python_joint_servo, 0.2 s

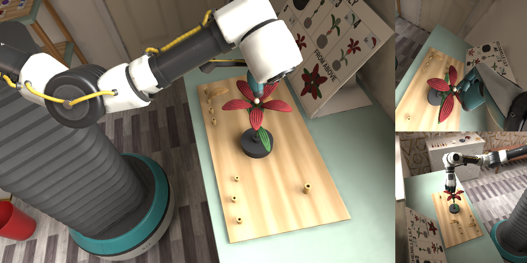R joints 42 46 59 69 -94 -65, 500 -519 231, 0 0 -100, 66 75 0, 0, tips 21 44 80, 17 47 124, 6 43 74, -10 40 66, -22 39 60. Torso joints 448. Base. Camera 201 -842 712, 23 55 -80, 81 -57 -16
arm.servo_j([0.734, 0.809, 1.035, 1.207, -1.643, -1.133])
arm.gripper.move(0.000)
arm.move_thumb(0.021, 0.044, 0.080)
arm.move_index(0.017, 0.047, 0.124)
arm.move_middle(0.006, 0.043, 0.074)
arm.move_ring(-0.010, 0.040, 0.066)
arm.move_little(-0.022, 0.039, 0.060)
torso.move(0.448)
base.move(0.000, 0.000, 0.000)

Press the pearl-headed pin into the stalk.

arm.servo_j([0.736, 0.810, 1.036, 1.207, -1.645, -1.130])
